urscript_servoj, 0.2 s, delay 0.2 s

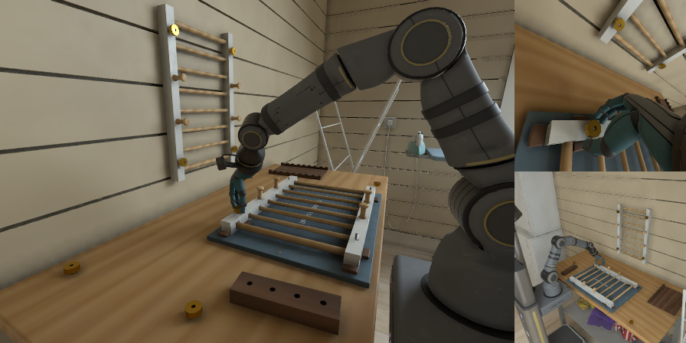R joints -3 22 -5 100 -28 39 61, 538 -49 62, -9 8 -99, 74 -66 -13, 36, tips 13 15 104, 20 63 105, 5 63 105. Torso joints 494. Base. Camera 216 474 309, 45 -86 -24, -89 -46 0
servoj([-0.0583, 0.3757, -0.0819, 1.7496, -0.4958, 0.6749, 1.0563])
rq_move(140)
set_thumb([0.013, 0.015, 0.104])
set_index([0.020, 0.063, 0.105])
set_middle([0.005, 0.063, 0.105])
set_torso([0.494])
set_base([0.000, 0.000, 0.0000])

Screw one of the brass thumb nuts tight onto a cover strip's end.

servoj([0.0381, 0.3576, -0.0124, 1.7821, -0.4229, 0.5742, 0.7841])
rq_move(141)
set_thumb([0.012, 0.014, 0.104])
set_index([0.020, 0.064, 0.105])
set_middle([0.005, 0.064, 0.105])
